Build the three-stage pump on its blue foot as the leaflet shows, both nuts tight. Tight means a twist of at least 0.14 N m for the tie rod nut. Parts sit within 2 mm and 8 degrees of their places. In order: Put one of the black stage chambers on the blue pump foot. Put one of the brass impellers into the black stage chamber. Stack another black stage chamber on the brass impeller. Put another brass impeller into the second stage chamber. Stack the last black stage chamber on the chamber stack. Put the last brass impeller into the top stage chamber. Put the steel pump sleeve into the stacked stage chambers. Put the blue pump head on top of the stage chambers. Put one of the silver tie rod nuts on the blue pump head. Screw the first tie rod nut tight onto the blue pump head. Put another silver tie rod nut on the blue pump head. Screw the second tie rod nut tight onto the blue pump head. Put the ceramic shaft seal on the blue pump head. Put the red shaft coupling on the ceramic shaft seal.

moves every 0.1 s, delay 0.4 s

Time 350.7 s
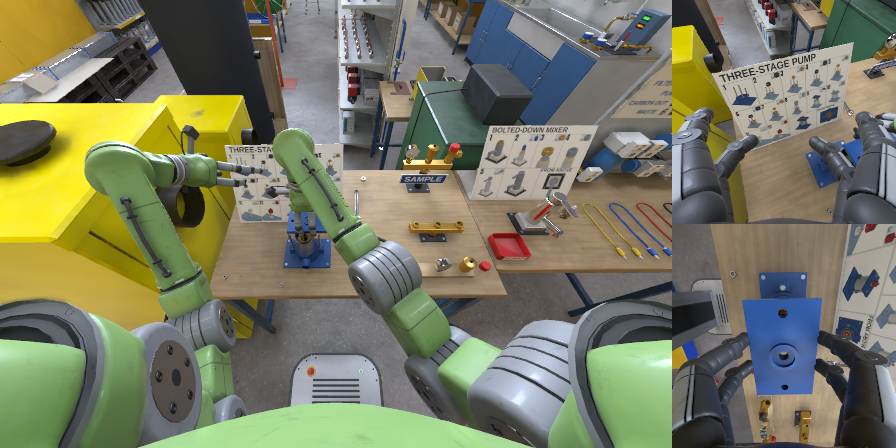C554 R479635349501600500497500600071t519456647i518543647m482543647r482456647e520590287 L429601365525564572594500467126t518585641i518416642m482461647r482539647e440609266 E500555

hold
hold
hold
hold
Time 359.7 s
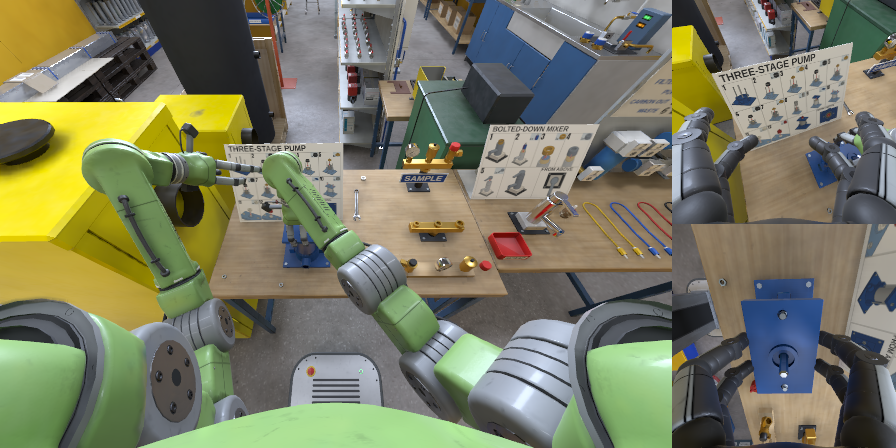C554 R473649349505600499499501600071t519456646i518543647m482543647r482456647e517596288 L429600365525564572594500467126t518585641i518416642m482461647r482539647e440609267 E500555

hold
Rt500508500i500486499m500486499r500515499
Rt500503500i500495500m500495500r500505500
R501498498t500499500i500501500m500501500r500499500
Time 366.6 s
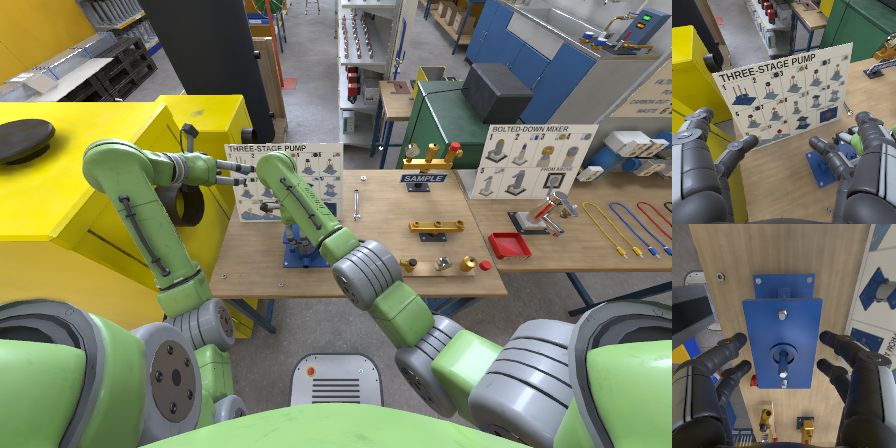C554 R473649349511599498498502600083t519450647i518549647m482549647r482450647e515594290 L429600366525564572594500467126t518585641i518416642m482461647r482539647e440609267 E500555

hold
R501500499
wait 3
Lm500498500r500502500
Lt500497502i500503502m500489502r500510502
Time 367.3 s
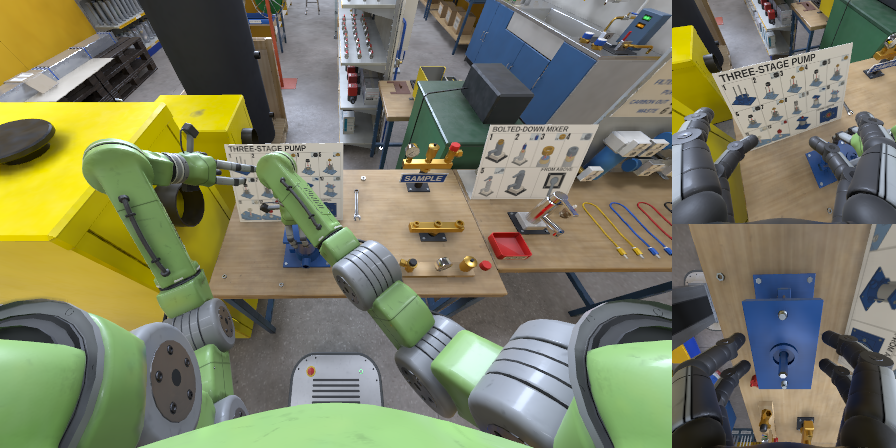C554 R473649349511599498498502600085t519449647i518551647m482551647r482450647e514595290 L429600366525564572594500467126t518585641i518416642m482461647r482539647e440609267 E500555

Lt500493504i500507503m500477502r500523502
Lt500490505i500509504m500471500r500528500
Lt500491504i500508504m500475498r500525498
hold
Lt500498501i500502501
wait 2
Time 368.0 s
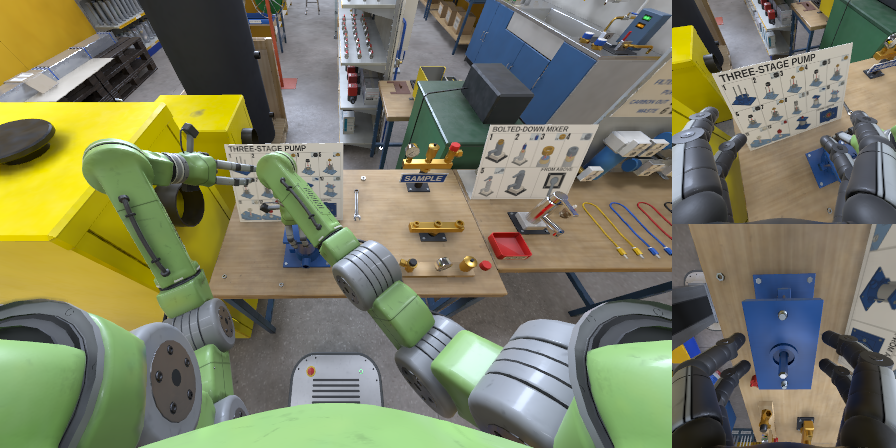C554 R473649349511599498498502600085t519449647i518551647m482551647r482450647e514595290 L429600366525564572594500467126t518579644i518421644m482441649r482559649e440609267 E500555

R501487499 Lt500493500i500506500m500505500r500495500
R503473499500501500500 Lt500488500i500511500m500511500r500489500
R510464499501503501500 Lt500489500i500512500m500511500r500489500
R520464500502505503500 Lt500491499i500511499m500510499r500489499
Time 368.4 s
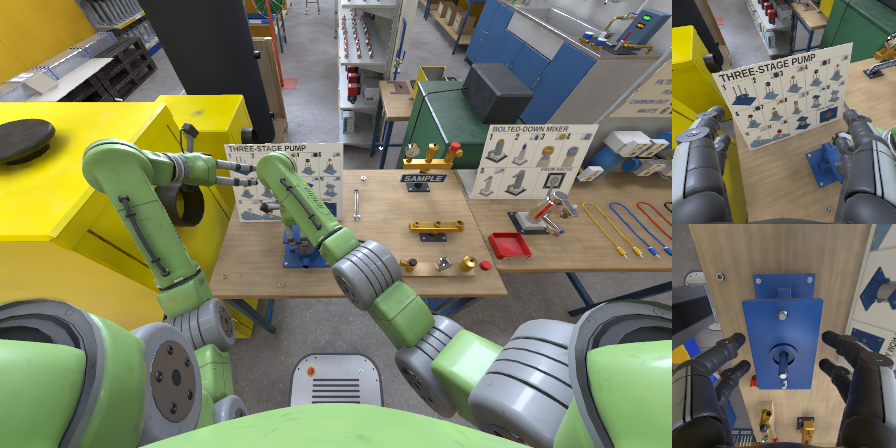C554 R473649349511599498498502600085t519449647i518551647m482551647r482450647e514595290 L429600366525564572594500467126t518574647i518426647m482426647r482573647e440609267 E500555

R535475501503509506500 Lt500494500i500511500m500510500r500489500
R548489502504513508500 Lt500495500i500511500m500511500r500489500
R555496503504514508500 Lt500495500i500512500m500512500r500488500
R555497503504514508500 Lt500494500i500512498m500511500r500489498
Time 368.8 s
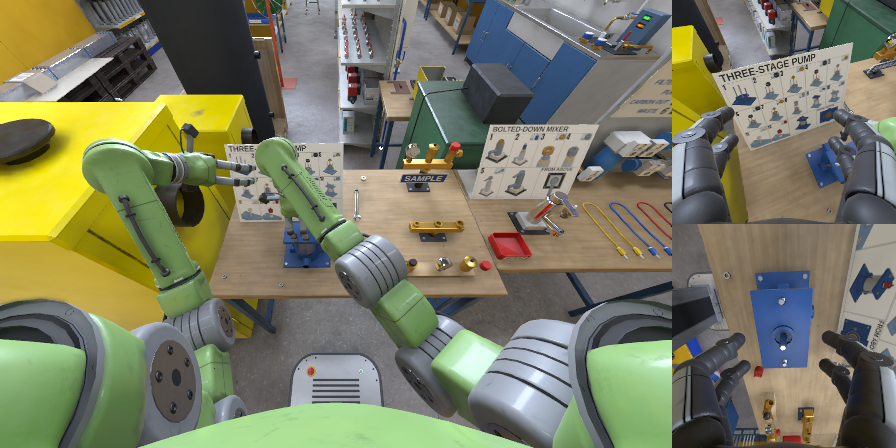C554 R476638349509600499501501600085t519449647i518551647m482551647r482450647e516589289 L429600366525564572594500467109t518562647i518438647m482437647r482562647e440609267 E500555

R554497503504515508500 Lt500492500i500512493m500511495r500489494
R553497503504515508500 Lt500492500i500513487m500511490r500488488
R553497503505515508500 Lt500491499i500512486m500512485r500487486
R554497502505514508500 Lt500491495i500511490m500511488r500489489
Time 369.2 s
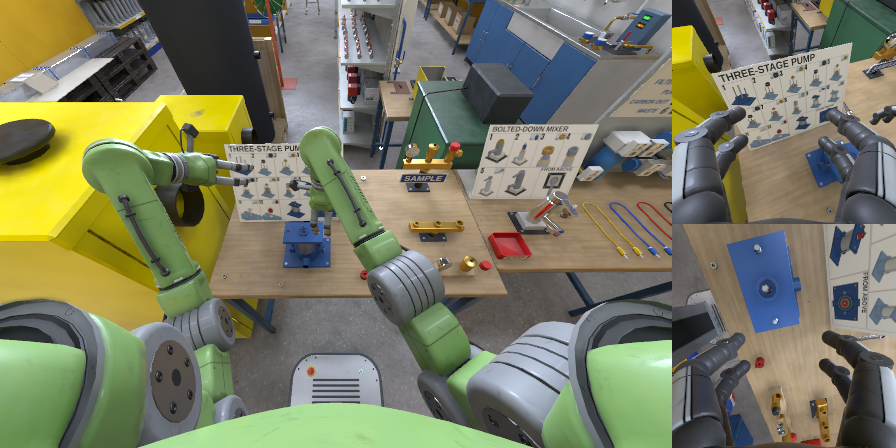C554 R492633351499600504517496598085t519449647i518551647m482551647r482450647e529590283 L429600366526564572594500467091t518556647i518449647m482448647r482551647e440609267 E500555

R554497502504514508500 Lt500491492i500510496m500511493r500489495
R553497503504514508500 Lt500491488i500510499m500511497r500490498
R552497503505515508500 Lt500489488i500505500m500506499r500495500
R553497502505515509500 Lt500490492i500505500m500505500r500495500
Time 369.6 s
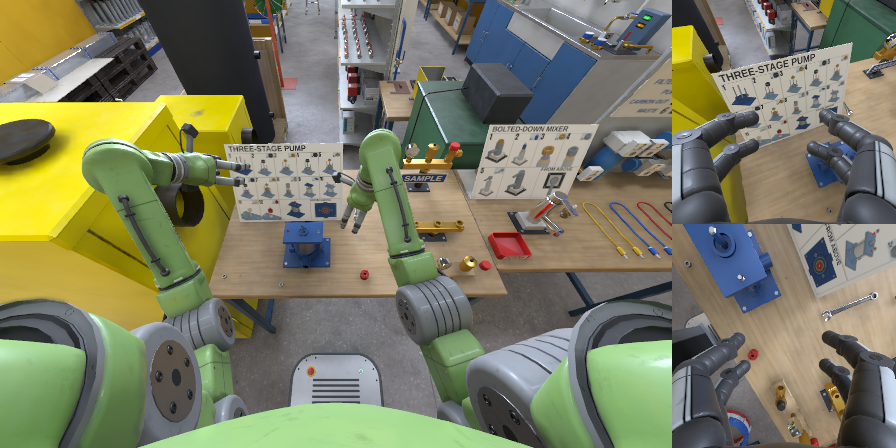C554 R515632353488598513539493592085t519449647i518551647m482551647r482450647e542599276 L429600366525564572594500467064t518547647i518466635m482464638r482535636e440609267 E500555

R552497502505514509500 Lt500492496m500504500r500497500
R551496502505514508500 Lt500492499
R549497502504514507500 Lt500493500
R545497502504512506500
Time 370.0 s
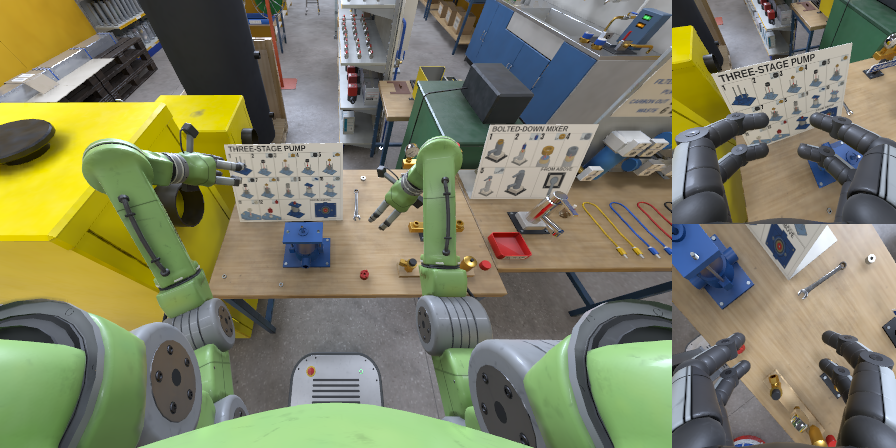C554 R540630355478594525561494579085t519449647i518551647m482551647r482450647e550604271 L429600366525564572594500467038t518531633i518477631m482476631r482523631e440609267 E500555

R535497502504510505500 Lt500501499i500502499m500501499r500498499
R525498501503507504500 L501500498500501501500t500499499i500505498m500505498r500495498
R513499500501504502500 L504504492498506504500t500500499i500501500m500501500r500499500
L507509484496512507500t500497499i500503499m500504499r500497499
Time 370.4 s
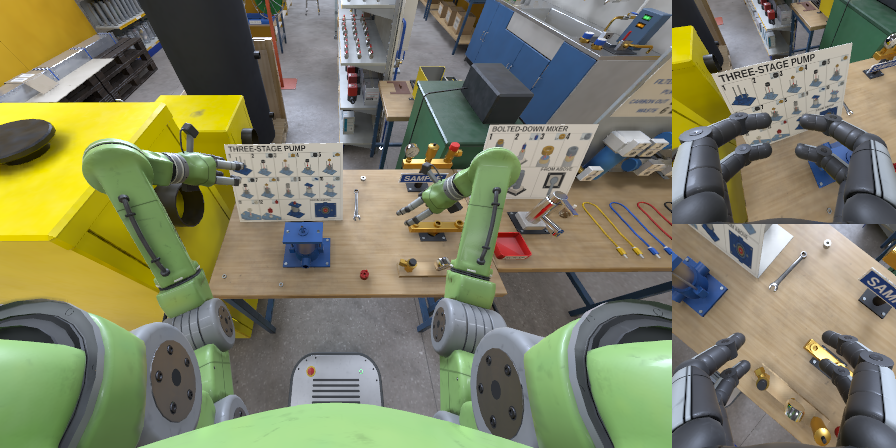C554 R562629357472589536576498565085t519449647i518551647m482551647r482450647e557605268 L429600366525564572594500467026t518522631i518480631m482480631r482520631e440609267 E500555

Re503523509 L511514478494518511500t500498501i500497501m500498501r500503501e498506504
Re503523509 L514518475493523514500t500499501e499507507
Re504523509 L514521476492525515500m500497501e502500503
Re504523509 L515524477491526515500
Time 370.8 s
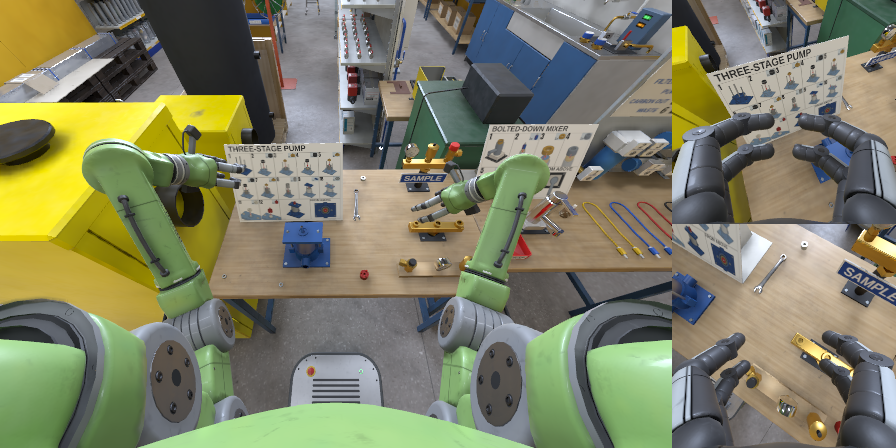C554 R571628358471587541582500558085t519449647i518551647m482551647r482450647e560605268 L430601364527567570592503461023t518521630i518482630m482482630r482518630e440609267 E500555

Re504523509 L515526481491526515500
Re504523509 L515530485492527516500
Re504523509 L514534490492527516500
Re504523509 L514538493492526515500
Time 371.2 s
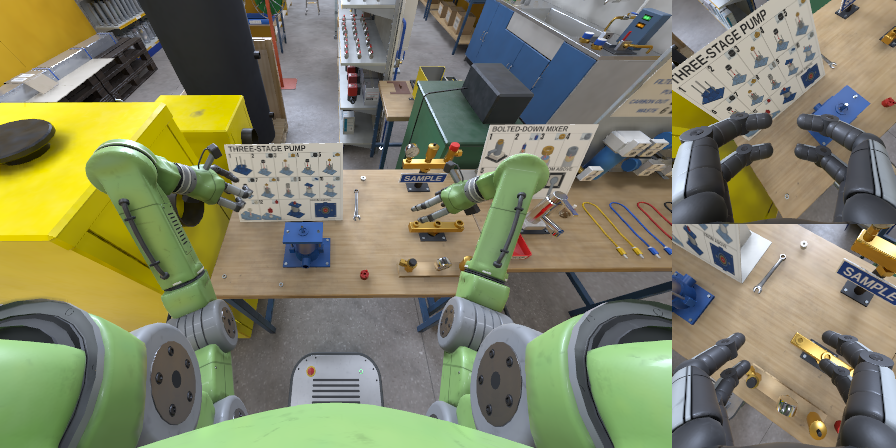C554 R571628358471587541582500558085t519449647i518551647m482551647r482450647e560605268 L436610353532579552572515433024t518520631i518480631m482481630r482520630e440610267 E500555

Re504523509 L514539492492525516500
Re504523509 L515539488492525517500e512502496
Re504523509 L517534479492525517500e513500487
Re504523509 L518530469493525516500e513504480
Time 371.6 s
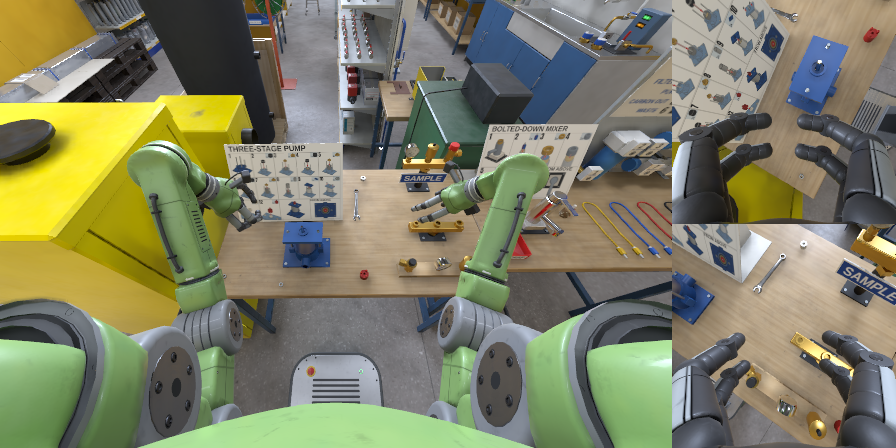C554 R571628358471587541582500558085t519449647i518551647m482551647r482450647e560605268 L441622348529590532541519411024t518520631i518480631m482480630r482520630e443610268 E500555

R500499497 L517526463494523515500e511508474
Re500500500 L516525462494519513500e508509471
L512525467495513508500
Re500499501 L509526474497507503500e501510476
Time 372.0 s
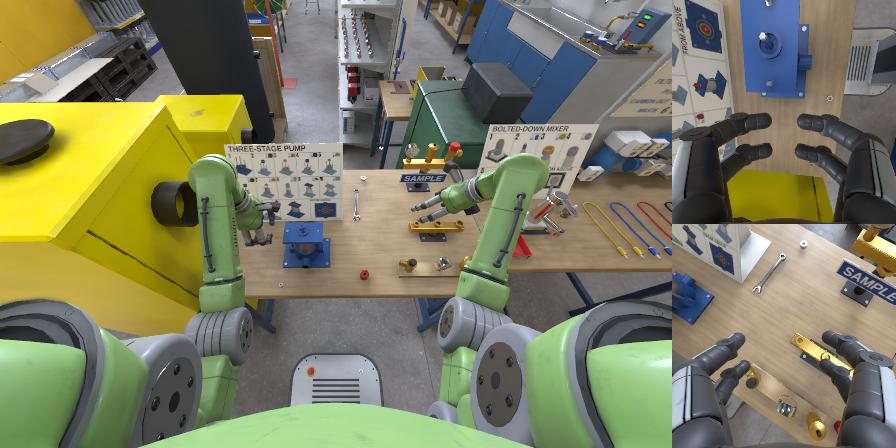C554 R571628358471587541582500558085t519449647i518551647m482551647r482450647e560605268 L449640340512599510496511401024t518520631i518480631m482480630r482520630e448611265 E500555

Re500498500 L506531481498503499500e499510480
Re500497500 L505536486e499512483
L504540487499499498500
L503541487500499498500
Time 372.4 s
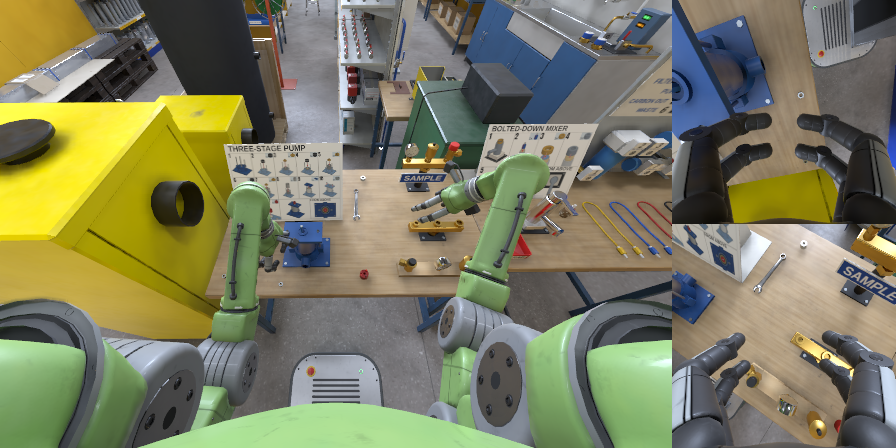C554 R570628358471587541582500558085t519449647i518551647m482551647r482450647e560605268 L454651326497600502470501405024t518520631i518480631m482480630r482520630e452616254 E500555

L501536488
L501527491
L500515495
hold
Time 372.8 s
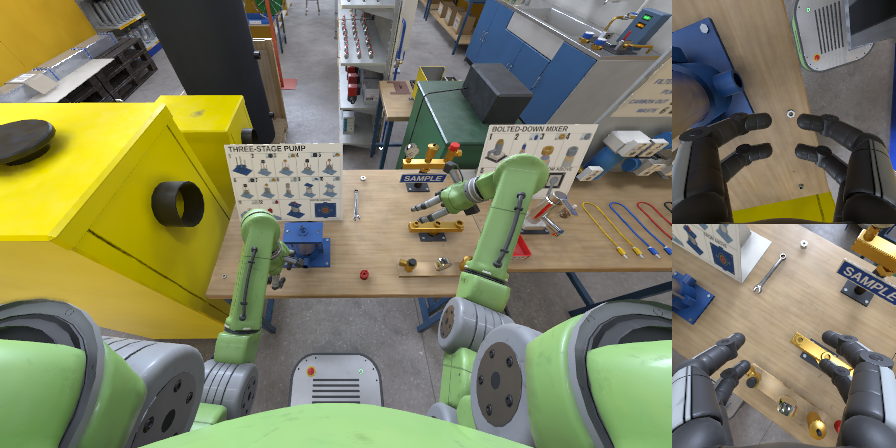C554 R570628358471587541582500558085t519449647i518551647m482551647r482450647e560604268 L457668319499600500469499405024t518520631i518480631m482480630r482520630e451622246 E500555

hold
hold
hold
hold
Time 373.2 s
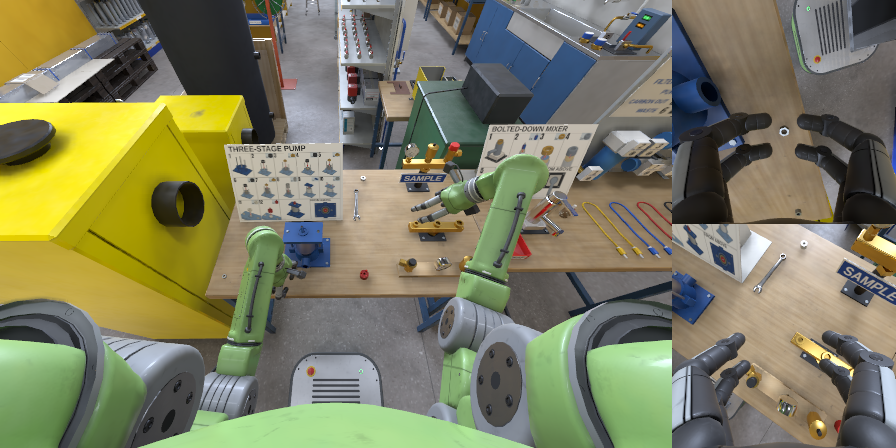C554 R570628358471587541582500558085t519449647i518551647m482551647r482450647e560604268 L457678317500600500469500405024t518520631i518480631m482480630r482520630e451627241 E500555

hold
hold
hold
R498499499
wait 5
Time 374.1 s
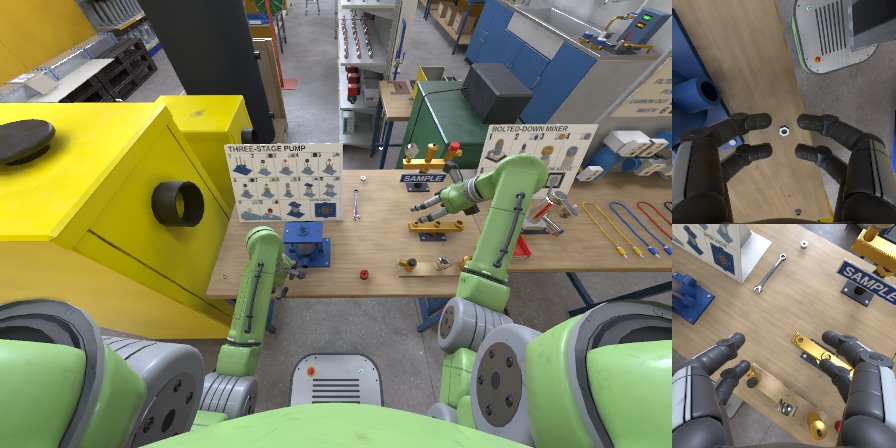C554 R570628358471587541582500558085t519449647i518551647m482551647r482450647e560604268 L457678317500600500470500405024t518520631i518480631m482480630r482520630e451627241 E500555

hold
L500507497500504500500
L500513496500508500500
L499514497500508500500
L499512499
L500511499
L500509499
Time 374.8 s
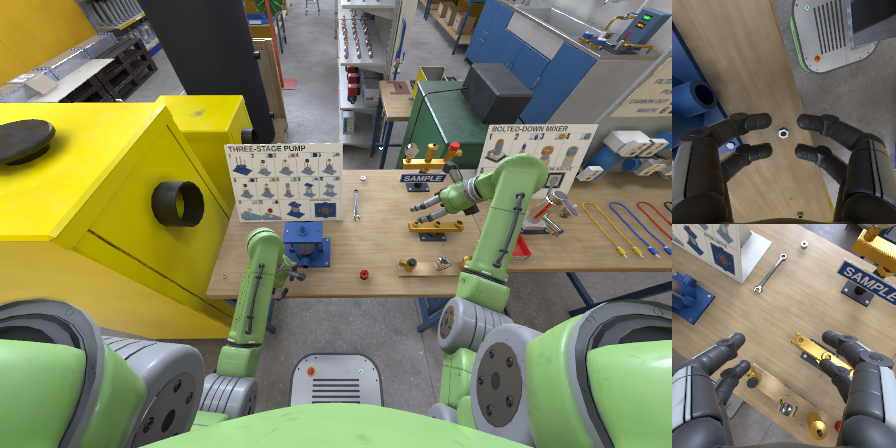C554 R570628358471587541582500558085t519449647i518551647m482551647r482450647e560604268 L457680316500600500466500406024t518520631i518480631m482480630r482520630e451627240 E500555

L499506499500501500500
hold
hold
hold
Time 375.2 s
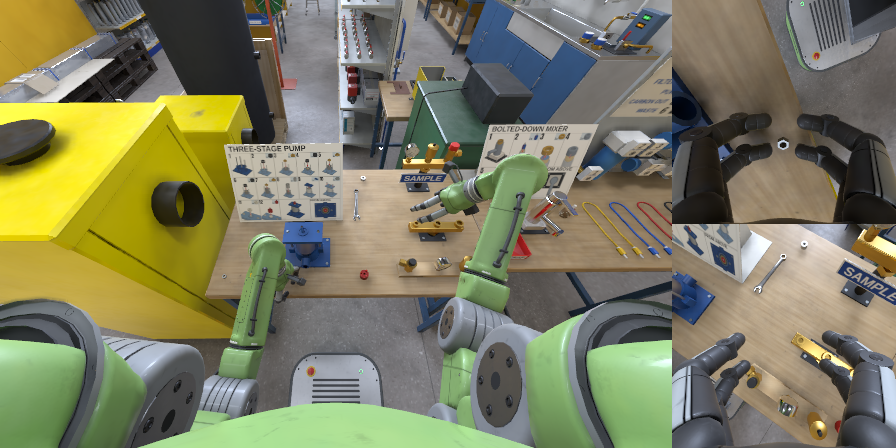C554 R570628358471587541582500558085t519449647i518551647m482551647r482450647e560604268 L457685316500600500461500408024t518520631i518480631m482480630r482520630e451629240 E500555

Lt500494500i500505500m500505500r500495500
hold
Li500505500
Lt500497500i500505500m500505500r500495500
Lt500498500i500505500m500505500r500495500
Lt500498500i500505500m500505500r500495500
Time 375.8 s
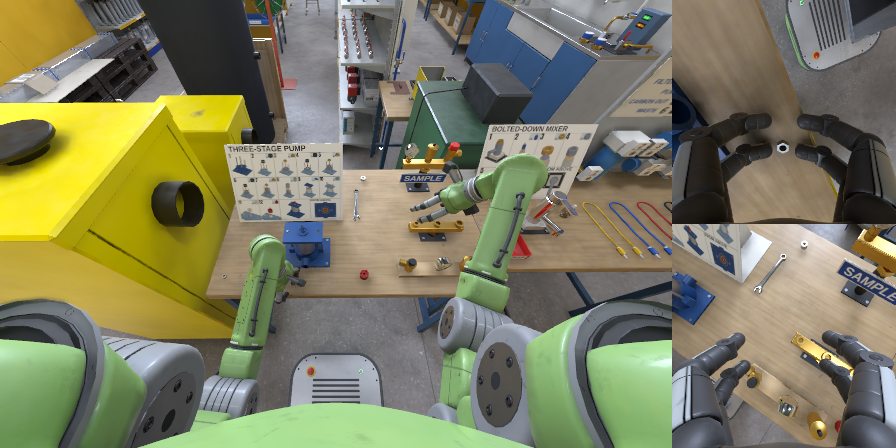C554 R570628358471587541582500558085t519449647i518551647m482551647r482450647e560604268 L457686316500600500460500408022t518519631i518480631m482481630r482520630e451630240 E500555

Lt500497500i500505500m500505500r500495500
Lt500496500i500505500m500499500r500501500
L500500499t500496500i500505500m500500499r500500499
Lt500496500i500505500m500500499r500500499
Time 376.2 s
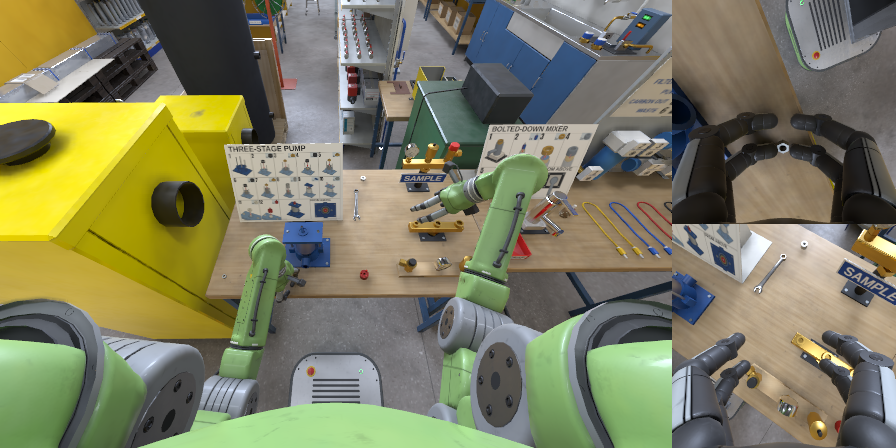C554 R570628358471587541582500558085t519449647i518551647m482551647r482450647e560604268 L457686316500600500460500408010t518513631i518487631m482487630r482513630e451630240 E500555

L500500499t500496500
Lt500496500
Lt500499498i500503497m500503498r500497498
hold
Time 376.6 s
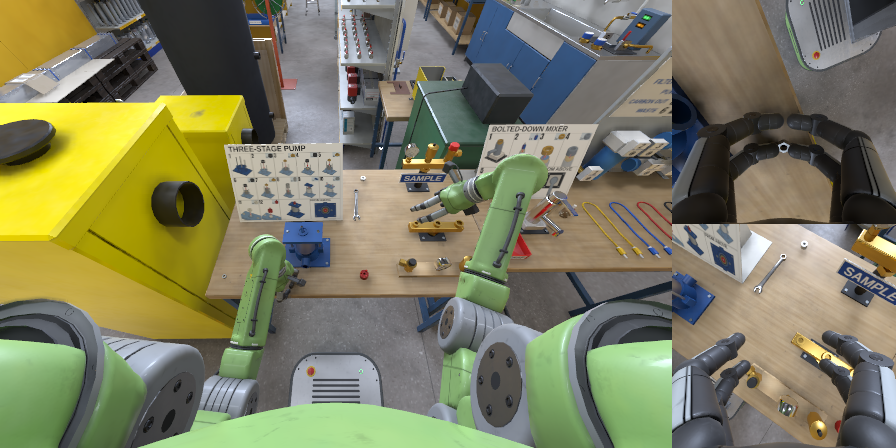C554 R570628358471587541582500558085t519449647i518551647m482551647r482450647e560604268 L457686316500600500460500408001t518509631i518492631m482488631r482513631e451630240 E500555

Lt500499498i500505497m500505499r500495499
Lt500498499m500504499r500496499
hold
L500498499
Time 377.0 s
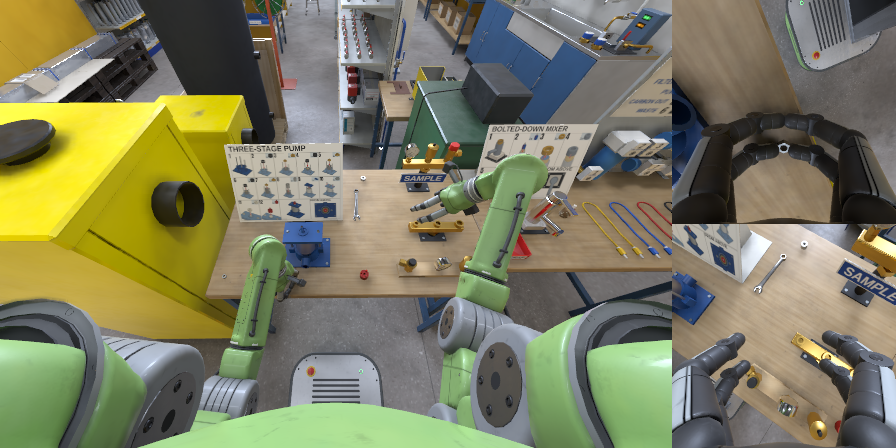C554 R570628358471587541582500558085t519449647i518551647m482551647r482450647e560604268 L457686316500600500460500408000t518507632i518494631m482488630r482513630e451630239 E500555

L500495499
L499492499
L499491499
L500489499t500498499i500503499
L502486499
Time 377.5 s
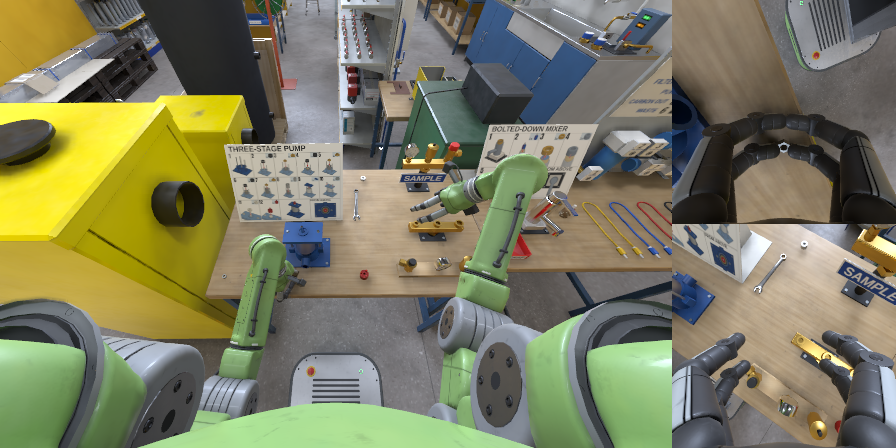C554 R570628358471587541582500558085t519449647i518551647m482551647r482450647e560604268 L457686316500600500460500408000t518508631i518495630m482488631r482512630e451630239 E500555

L508482500i500503498
L517479500
L522480499t500499499
L520484499
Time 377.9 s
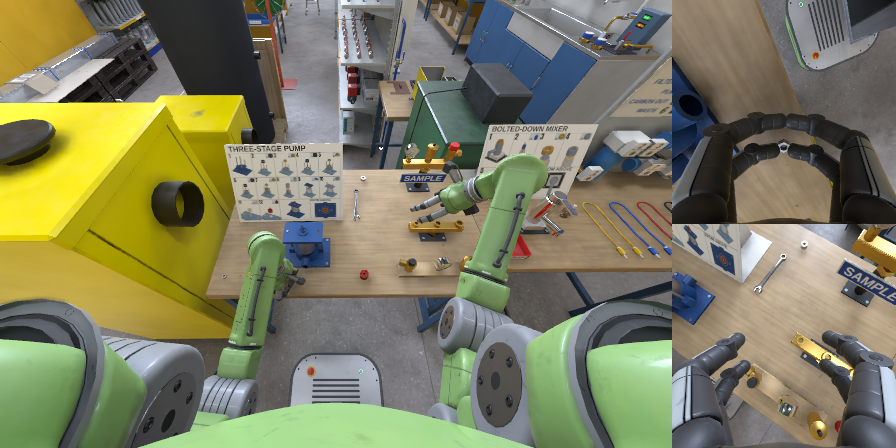C554 R570628358471587541582500558085t519449647i518551647m482551647r482450647e560604268 L457681316500600500460500408000t518508631i518495631m482488631r482512631e451628240 E500555

L514489499
hold
Li500502499
hold
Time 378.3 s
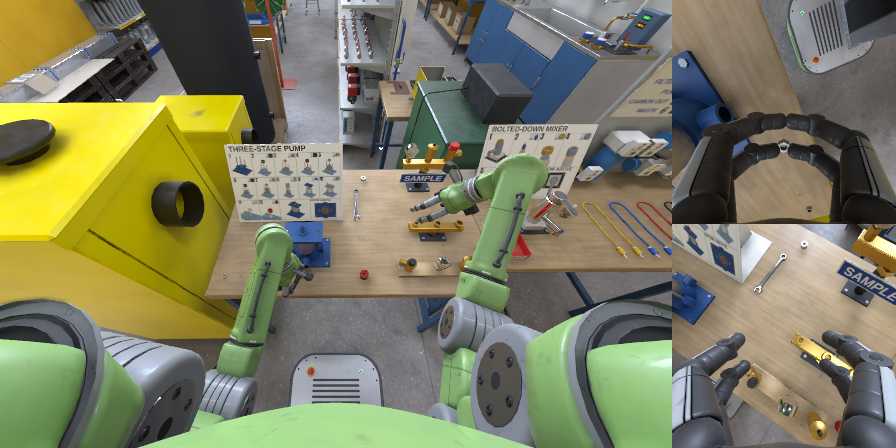C554 R570628358471587541582500558085t519449647i518551647m482551647r482450647e560604268 L465673316500600500460500408000t518508631i518495630m482488631r482512631e451625241 E500555

hold
R500497499 L500497499
R500491499e500493501 L500490499e500493500
R500482499e500485501 L500482499e500486501
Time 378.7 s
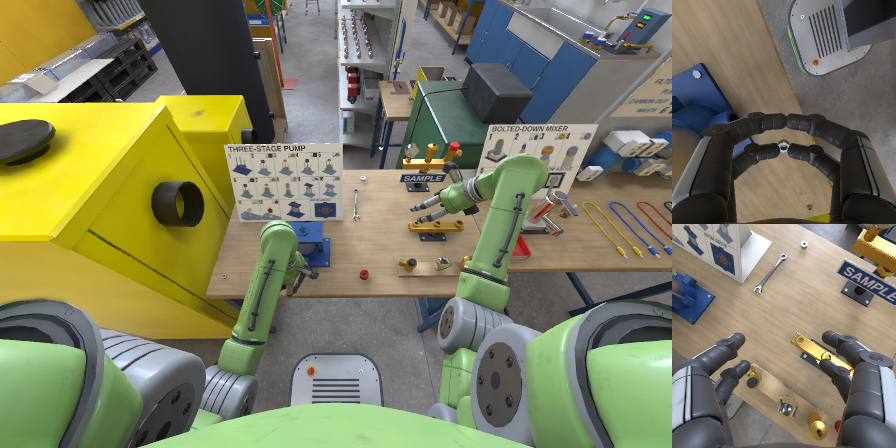C554 R570628358471587541582500558085t519449647i518551647m482551647r482450647e560604268 L467671316500600500460500408000t518508630i518495630m482488631r482512631e451623242 E500555

R499476499e501480502 L499476499e500480501
R499477499e500479501 L499477499e500479501
R499478499e500479500 L500479499e500479500
R500482499e500481500 L500483499e500481500
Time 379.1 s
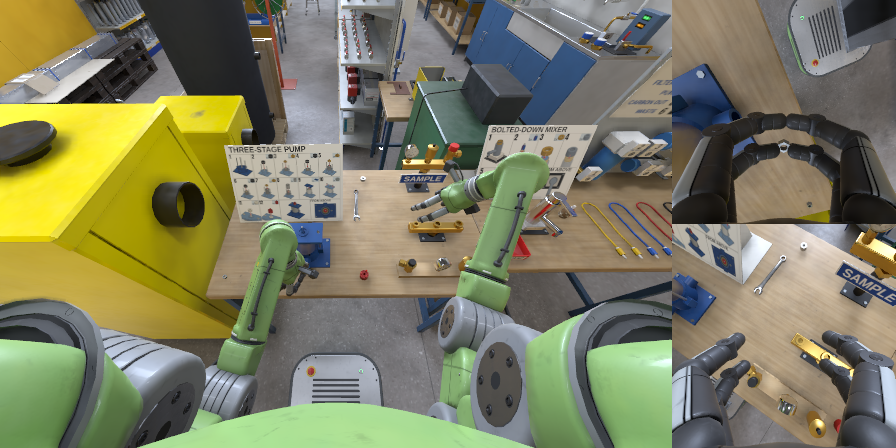C554 R570627358471587541582500558085t519449647i518551647m482551647r482450647e560605268 L467670316500600500460500408000t518508630i518495630m482488631r482512631e451624242 E500555

R500490499e500488499 L500490499e500487499
hold
hold
hold
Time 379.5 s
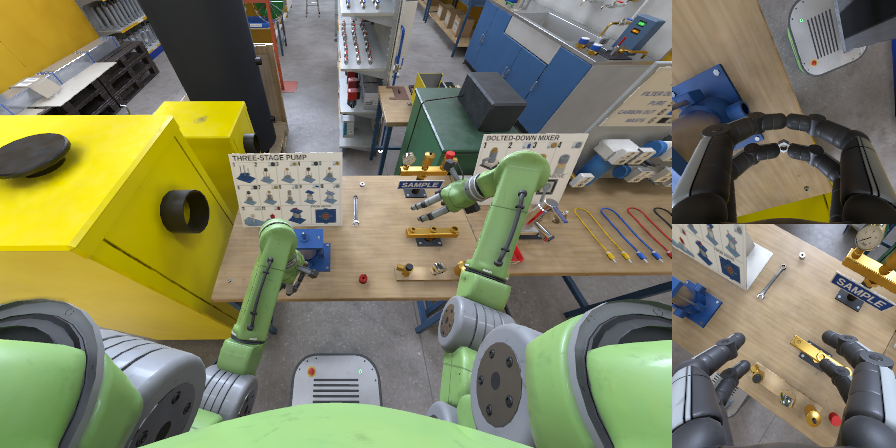C554 R570627358471587541582500558085t519449647i518551647m482551647r482450647e560605268 L467670316500600500460500408000t518508630i518495630m482488631r482512631e451624243 E500555

hold
L502487503501502500500t500499499
L506476509501504500500
L516476522500505500500
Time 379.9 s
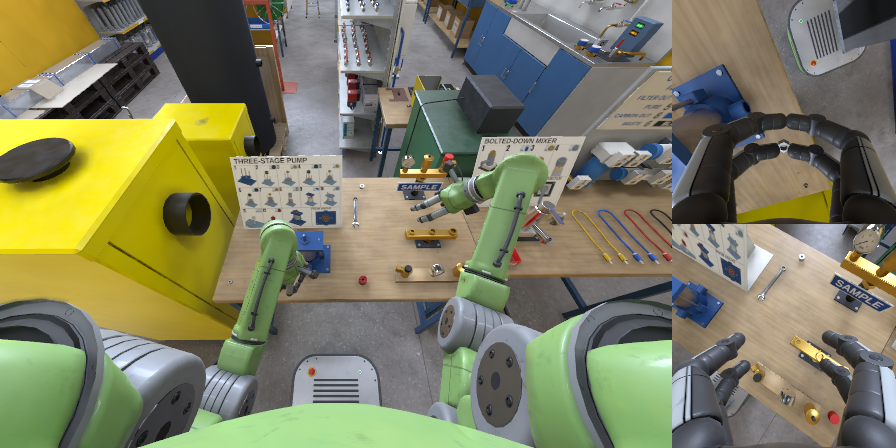C554 R570628358471587541582500558085t519449647i518551647m482551647r482450647e560604268 L467671316500600500460500408000t518508630i518495630m482488631r482512631e451623242 E500555

L525482533500506500500
R500499500 L529485540500506500500
L529486541501506500500
L528486539501506500500
